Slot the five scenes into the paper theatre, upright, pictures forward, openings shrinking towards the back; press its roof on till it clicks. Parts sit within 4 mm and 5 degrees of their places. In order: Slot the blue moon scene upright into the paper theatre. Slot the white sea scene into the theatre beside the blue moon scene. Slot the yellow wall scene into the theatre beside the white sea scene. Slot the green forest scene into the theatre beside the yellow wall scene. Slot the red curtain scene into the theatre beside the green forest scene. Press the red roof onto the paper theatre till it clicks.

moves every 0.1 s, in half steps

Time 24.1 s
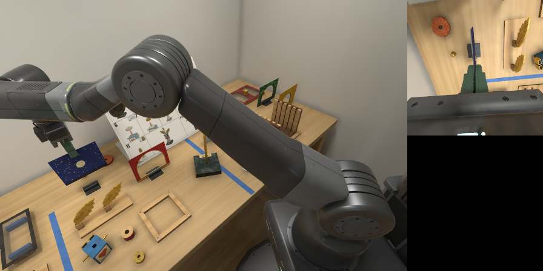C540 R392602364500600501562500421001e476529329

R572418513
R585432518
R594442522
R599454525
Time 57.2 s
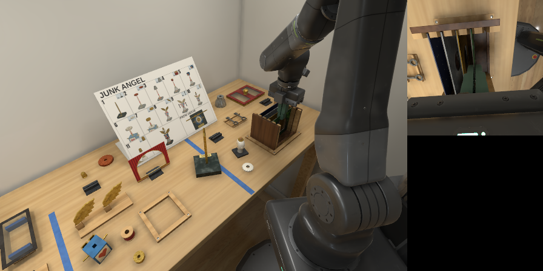C540 R561619415501600501565500424002e554493352

R498500499500500500510
R498500499500500500508
hold
hold
hold
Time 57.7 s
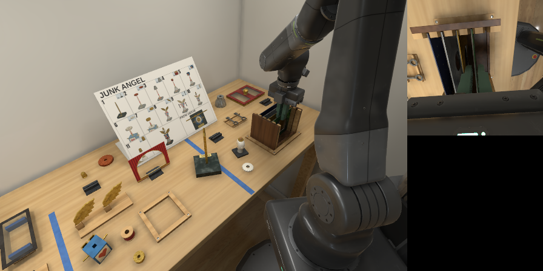C540 R561619416501600500565500424009e554493352

hold
R499486497
R499462497
R494438494500500500519
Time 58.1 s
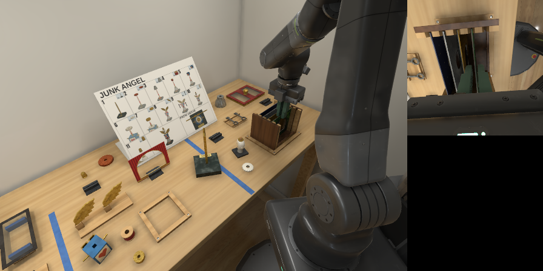C540 R561616415501600501565500424009e555492349

R484420492
R466416487
R442422479
R425436474
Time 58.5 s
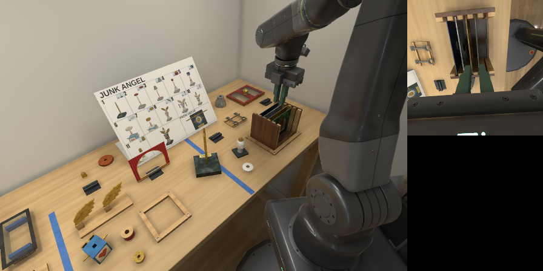C540 R553598413501600501565500424024e555487336

R416448468
R412460468
R408468466
R405478464499502502500
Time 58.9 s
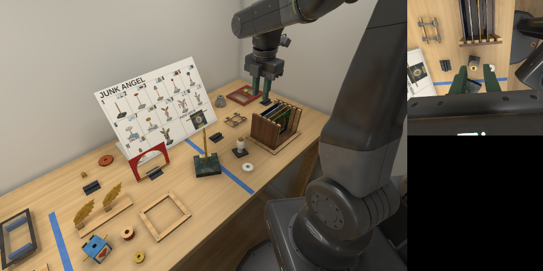C540 R534589406502600501565500424028e554486327

R403486463
R402492465
R402498465
R401504464
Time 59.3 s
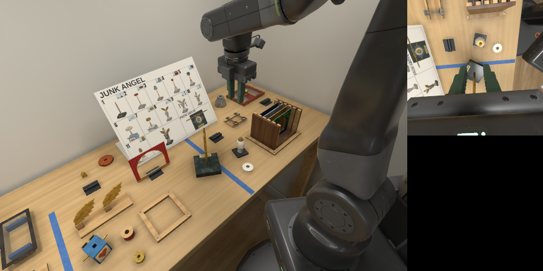C540 R513586399501600500564499423028e550486325

R401506464
R402508465501502503500
R404512466
R401516466
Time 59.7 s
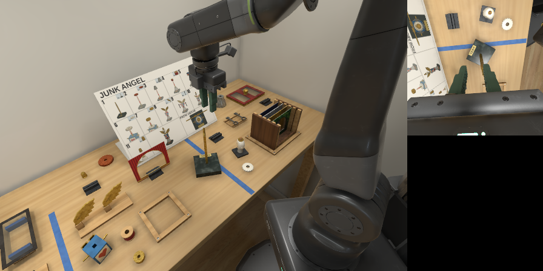C540 R491588391501600501563500423028e543487327

R401518466
R404520466
R406524467
R406526470499500502500
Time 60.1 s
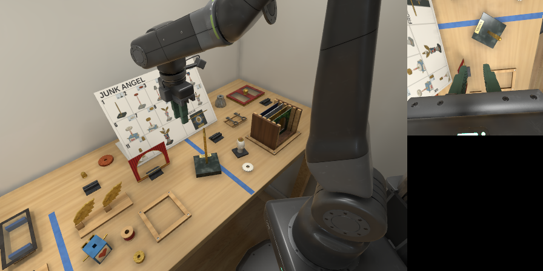C540 R470593384501600501563500423028e530491329

R406528470
R411532470
R415534470
R427530475
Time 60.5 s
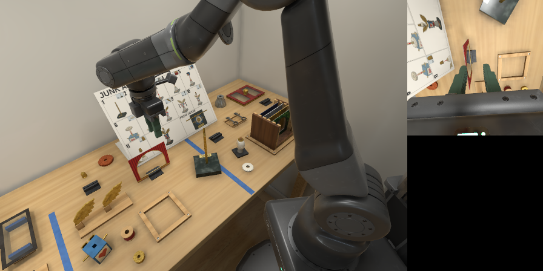C540 R449600378501600500563500423028e516497331

R444522480
R468514488
hold
hold
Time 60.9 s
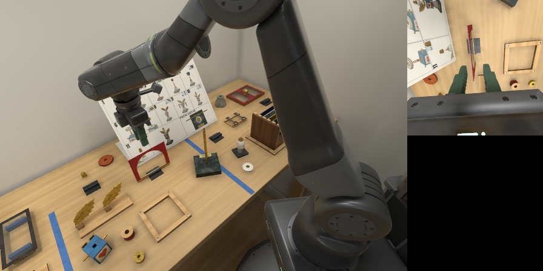C540 R441604375501600500563500423028e509500331

R503498499
hold
hold
hold
R505496499
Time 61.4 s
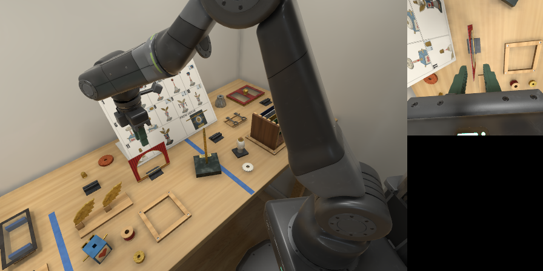C540 R441604375500600500563500423028e509500331

R507496500
R505498499
hold
hold
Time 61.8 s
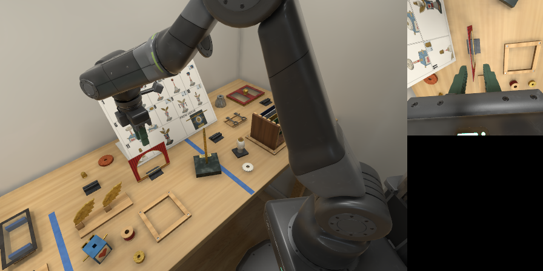C540 R441603375500600500563500423028e510500331

R501522503500502500500
R500546507
R500560504
R500560500500500500494
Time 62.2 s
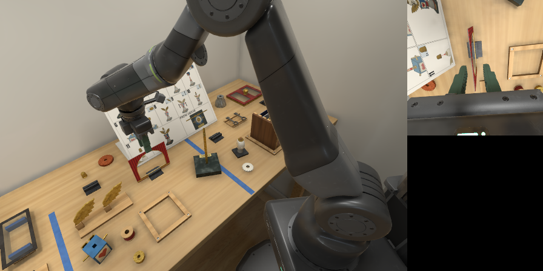C540 R441614376501600500563500422028e505503333

R501548498
R503530499
R504514498
R504502498500500500494
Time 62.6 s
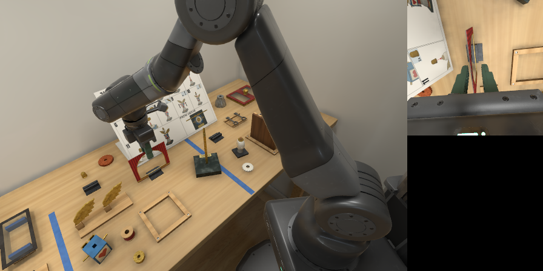C540 R441620376501600500563500422016e502505335

R501498498
R501498498500500500494
hold
R501498498499500502497
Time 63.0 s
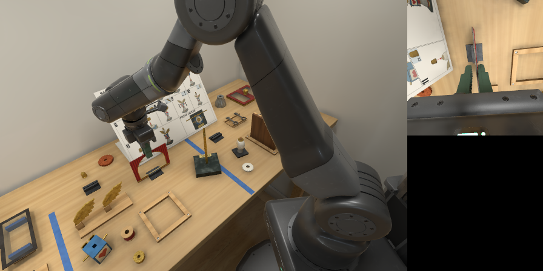C540 R441620376501600500563499422005e502506335

hold
R503498499502500501497
hold
hold
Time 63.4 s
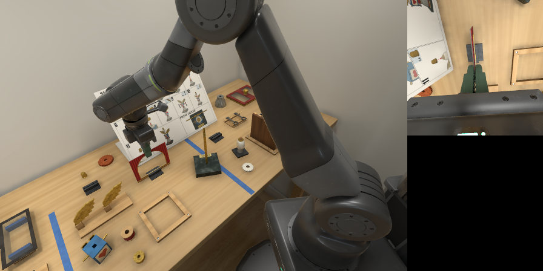C540 R441620376500600500563500422002e502505334

hold
R501474498
R504446500500500500504
R516424505
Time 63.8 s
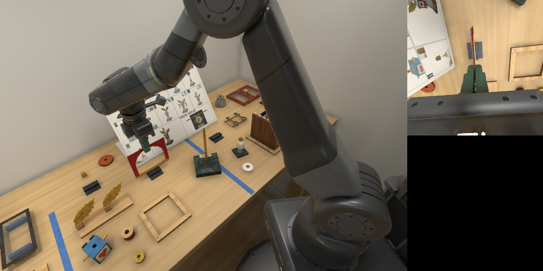C540 R441613377500600500563500422002e505503334

R527412509
R543412518
R557418529
R568430538501500498500
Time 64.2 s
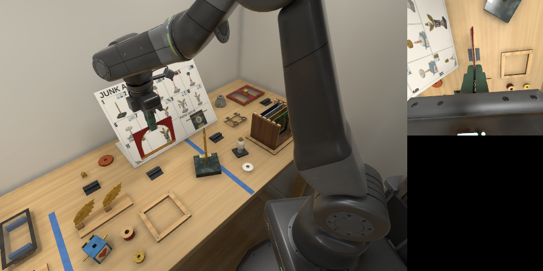C540 R451594382500600500563500422002e517496332

R576442541
R584454543501498498500
R588464543502498497500
R590474545
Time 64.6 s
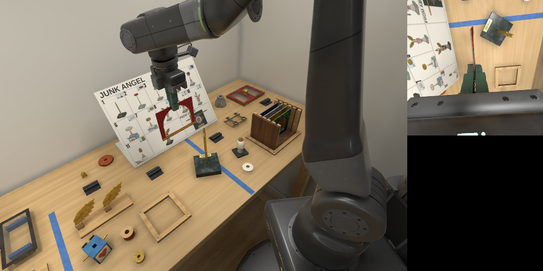C540 R470585392501600501563500423002e529491331

R594480542
R597486540501500498500
R599492536502498497500
R599496534
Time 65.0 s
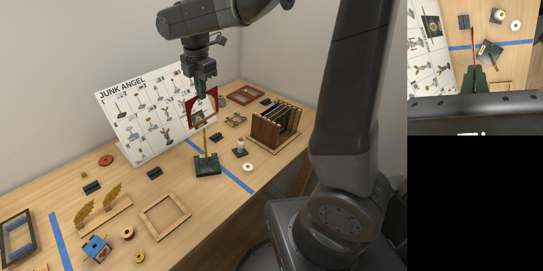C540 R491583401502600502564500423002e539489331

R598498531502500497500
R600502527
R602502524504500498500
R603502519
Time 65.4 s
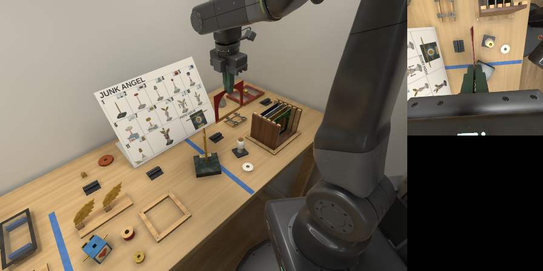C540 R513583407503600503564500423002e547487329

R603504515501498498500
R602504512501498498500
R603504511502500497500
R604504506
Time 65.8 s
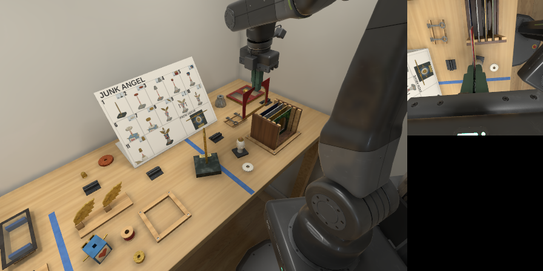C540 R536584410504600504565500424002e553486327

R604502502
R599500499
R593502497
R574502498
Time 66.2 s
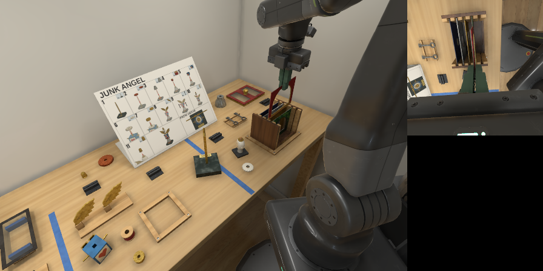C540 R556585410504600504565500424002e558485325

R552502499
R525500497
R507500497
hold
hold
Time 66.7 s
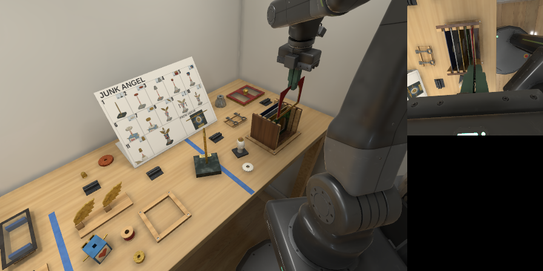C540 R563585410505600504564500424002e559485325

hold
hold
R495498497
hold
hold
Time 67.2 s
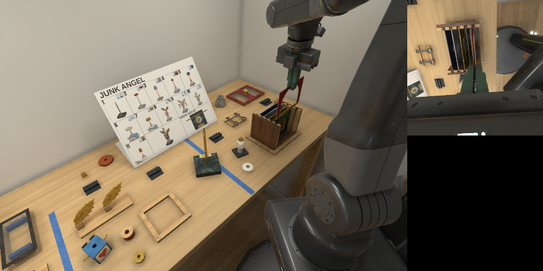C540 R562585410505600504565500424002e559485325

hold
R502510501
R505522503
R506524501
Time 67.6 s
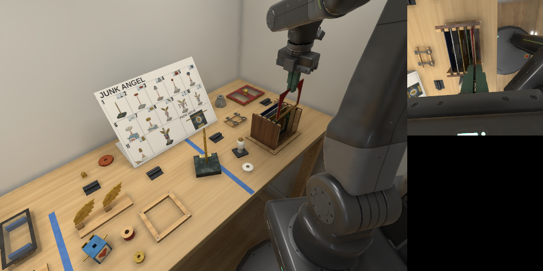C540 R563588411505600504564500424002e559486327

R501520498
R498514496
R496512495500498500500
R498518496499498502500
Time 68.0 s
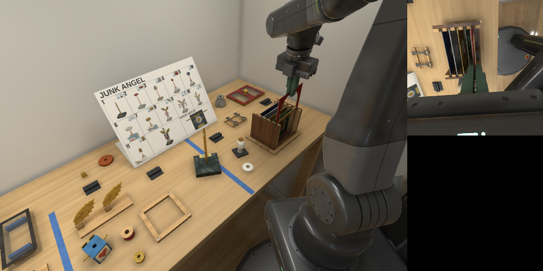C540 R563592411504600504565500424002e558486329

R500526500498500503500
R505546503496500507500
R507566504493500508500
R503578502
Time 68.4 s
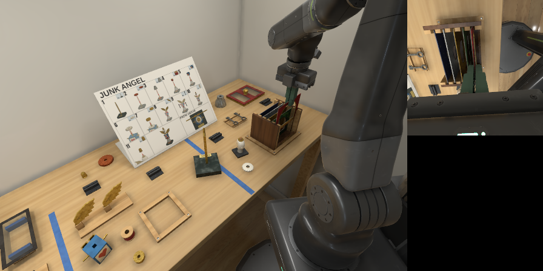C540 R564604412500600500565500424002e558488337

R500582500
R499570497
R499550497
R499530497
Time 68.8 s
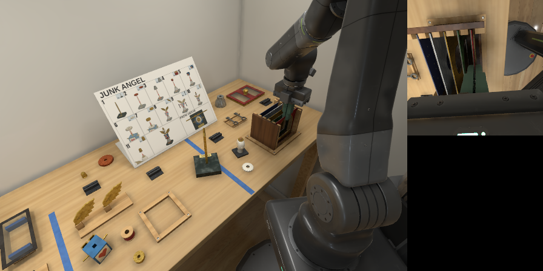C540 R564618412500600500565500424002e556491348

R499516497
hold
hold
R498500499500500500510
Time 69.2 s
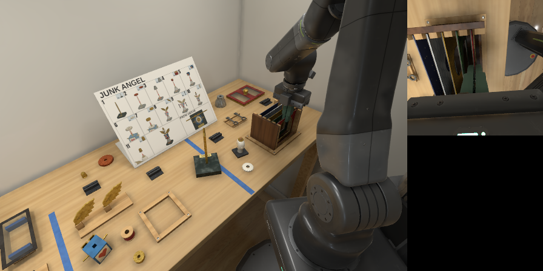C540 R564619412500600500565500424002e556492350

R498500499500500500508
hold
R499500497
hold
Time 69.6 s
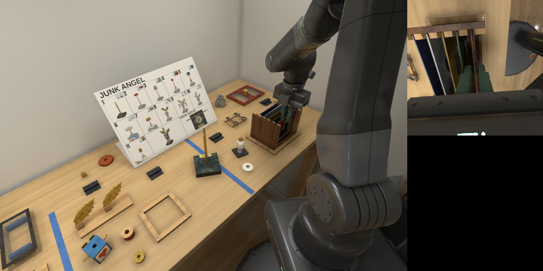C540 R564619412500600500565500424009e556492350

hold
R499494497
R499472497
R499446502500500500535
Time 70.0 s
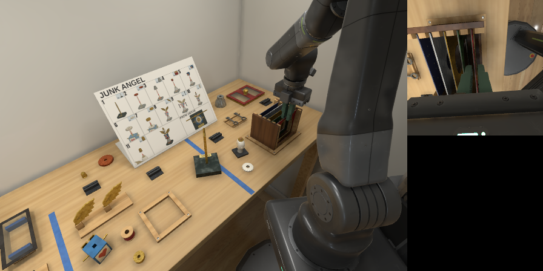C540 R564615412500600500565500424009e556491348

R495424513
R488414532
R481422559
R475440581
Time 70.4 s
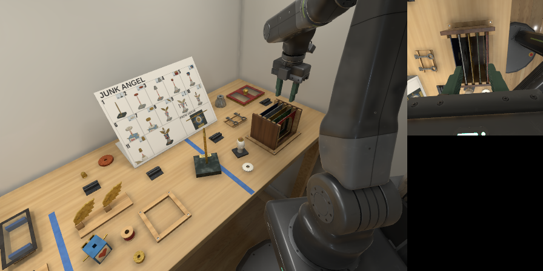C540 R561598422500600500565500424044e557489343

R471462595
R468480600
R467496602
R469508603503502499500
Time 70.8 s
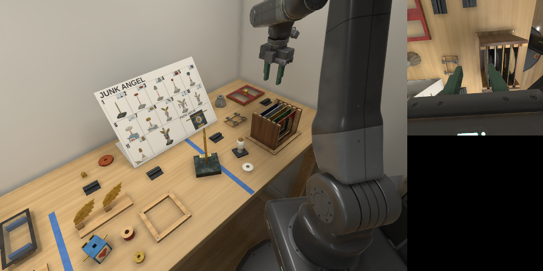C540 R554595444500600499565499424044e553496358

R470518601
R470524601
R471530599
R471532599
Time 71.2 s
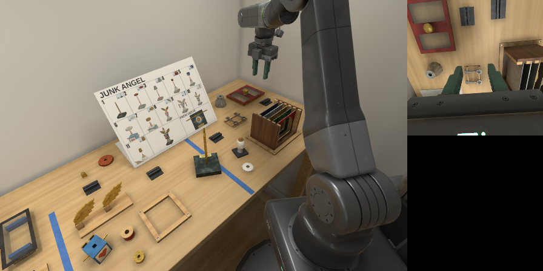C540 R548601467500600500564500423044e549508377

R473532600
R474532598
R473532596
R474530590
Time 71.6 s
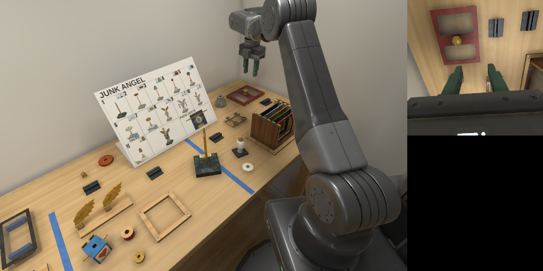C540 R542608489500600500564499423044e544528396

R480526572
R488520551
R495508525
hold
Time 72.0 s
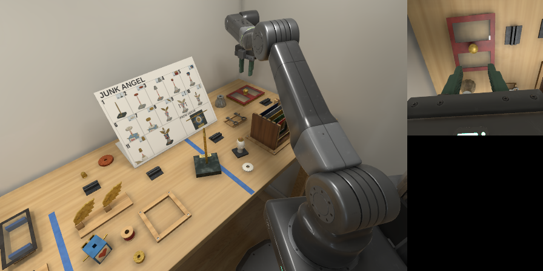C540 R540612499500600500564500423044e542544406

hold
hold
hold
hold
R502524504
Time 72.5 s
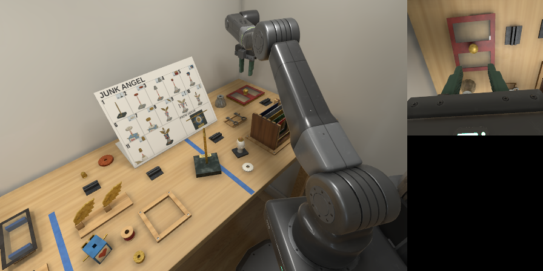C540 R540612499500600501564500424044e542544406

R507550509
R508574510
R506584506
R502582501
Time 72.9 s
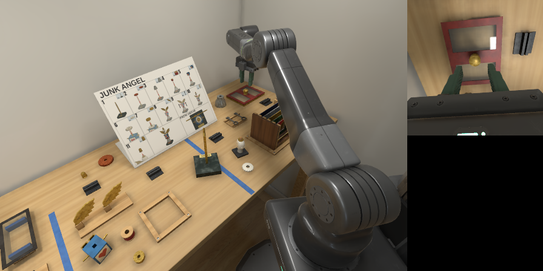C540 R541629501500600500564500424044e542551409

R498570499
R499552497
R499534497
R499516497
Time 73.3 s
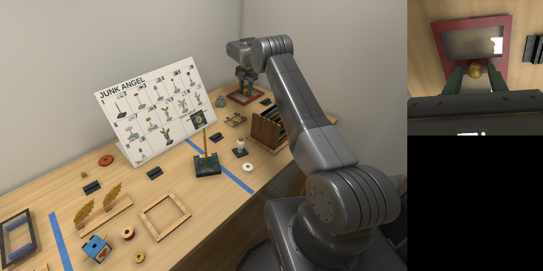C540 R541640501500600500564500424044e542556411

R499504497
hold
R499498497500500500460
R499498497500500500460
R501498498500500500460
R501498498500500500466
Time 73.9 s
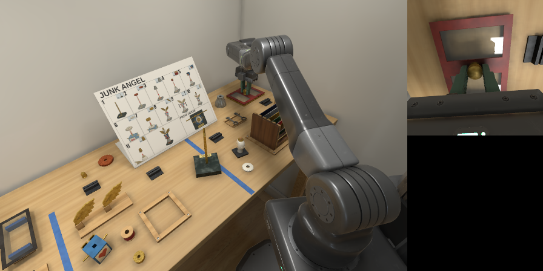C540 R541640501500600500564500424025e542556411

hold
hold
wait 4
R499472497
R500444493
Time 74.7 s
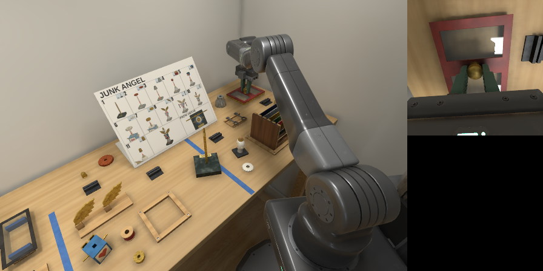C540 R541636501500600500564500423025e542555411

R501418482
R503406467
R506404450
R510414433
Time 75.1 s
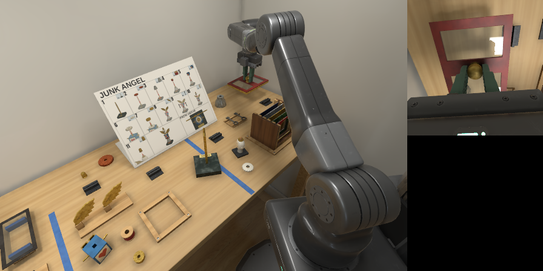C540 R542617493500600501564500424025e543539403

R511426420
R512438409
R513454401
R513466396
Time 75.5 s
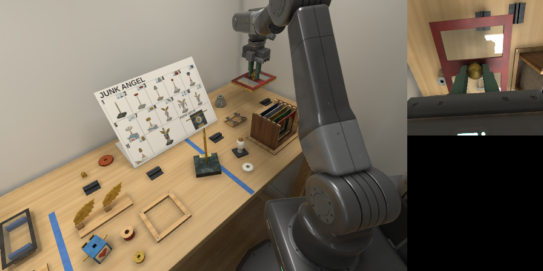C540 R545605473500600501564500424025e546517387

R514478394
R515486393
R514494392
R514498392
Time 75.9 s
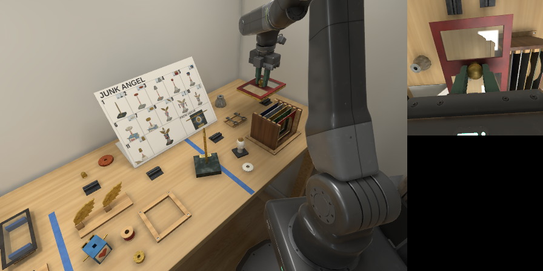C540 R548603449500600501564500424025e549502369

R515502390
R515502390
R514502394
R512502402
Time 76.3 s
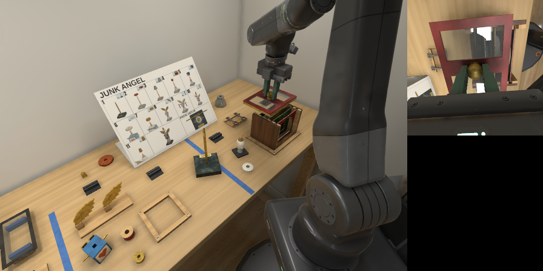C540 R552604426500600501564500423025e552493351

R511502420
R509502442
R504500470
hold
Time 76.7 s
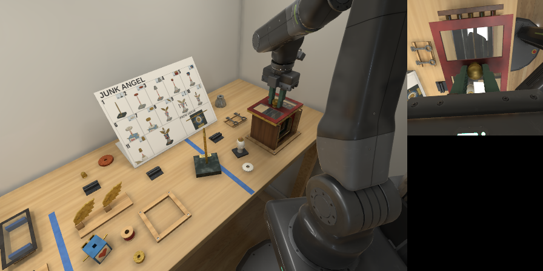C540 R553604416500600500564500424025e554489342

hold
hold
R513506505506498501500
R523514512512498503500
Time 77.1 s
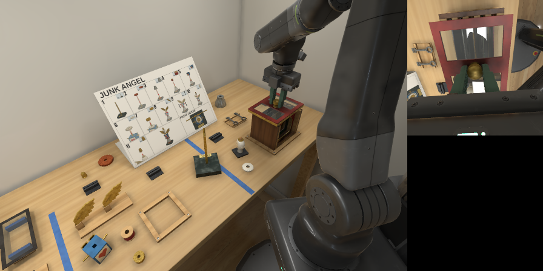C540 R555605417499600503565503424025e554489342

R521514512511500502500
R512510507
R505508503
R500508500
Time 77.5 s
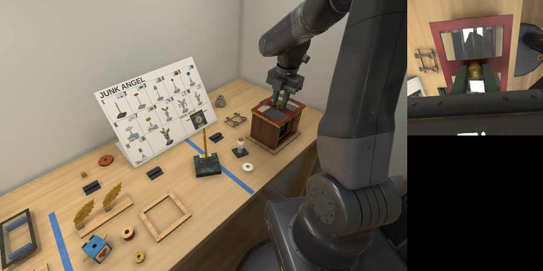C540 R558608419499600506565505424025e555490344

R500506500502500501500
R502504501
R501504498499500502500
R500506500495500504500
